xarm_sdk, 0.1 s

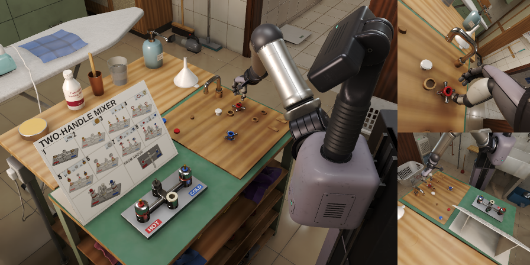R 252 -625 82, 0 0 -100, 54 -84 0, 30, tips 13 18 104, 20 61 105, 5 61 105, -8 34 56. Base. Camera 302 625 1000, 7 -74 -67, -100 -9 -1
arm.set_servo_cartesian([251.6, -624.7, 82.4, -180.0, 0.0, 32.6])
arm.set_gripper_position(315)
arm.move_thumb(12.7, 18.3, 104.2)
arm.move_index(19.6, 61.0, 105.2)
arm.move_middle(5.1, 60.6, 105.4)
arm.move_ring(-8.1, 33.6, 55.7)
base.move(0.0, 0.0, 0.0)

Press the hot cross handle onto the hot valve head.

arm.set_servo_cartesian([251.6, -625.3, 82.1, -180.1, 0.0, 32.6])
arm.set_gripper_position(314)
arm.move_thumb(12.6, 18.4, 104.2)
arm.move_index(19.6, 61.1, 105.2)
arm.move_middle(5.9, 60.6, 105.1)
arm.move_ring(-8.1, 33.6, 55.8)
base.move(0.0, 0.1, 0.0)
